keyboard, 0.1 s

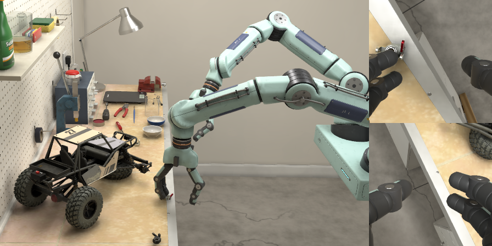R 48 720 1781, -40 79 -47, -88 -20 43, 45, tips 0 -35 177, 15 32 178, -15 33 178. L 16 824 1483, -2 100 -1, 93 1 -37, 79, tips 0 51 177, 15 -50 178, -15 -49 178. Camera 860, 2 36 93, 100 -4 0

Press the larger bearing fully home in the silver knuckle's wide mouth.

R> w1 L> a1 s1
